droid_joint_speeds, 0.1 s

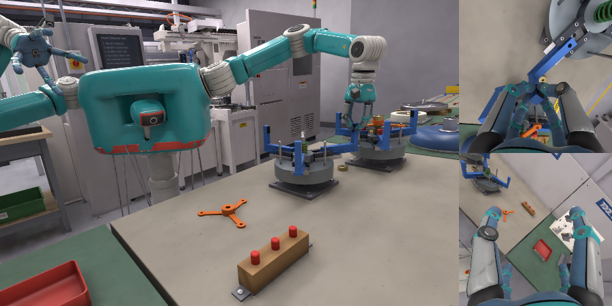R joints 65 41 -8 133 82 -87 127, 368 -80 399, 40 79 -46, 85 -51 -15, 126, tips 0 -73 123, 72 0 123, 0 72 123, -72 0 123. L joints 77 128 -97 93 -66 80 -100, 201 681 164, -6 -8 -99, 24 -97 6, 12, tips 0 12 123, 10 0 123, 0 -13 122, -13 0 123. Torso joints 453. Base. Camera 982 368 330, -96 -8 -27, -6 99 -9

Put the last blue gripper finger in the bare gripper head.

[0.00, 0.00, 0.00, 0.00, 0.00, 0.00, 0.00, 0.00, 0.000, 0.000, 0.000, 0.000, 0.000, 0.000, 0.000, 0.000, 0.000, 0.000, 0.000, 0.000, -0.02, 0.06, 0.07, 0.26, -0.03, -0.04, 0.21, 1.00, 0.000, 0.000, 0.000, 0.000, 0.000, 0.010, 0.000, 0.000, 0.010, 0.001, -0.010, 0.000, 0.000, 0.000, 0.000, 0.00]
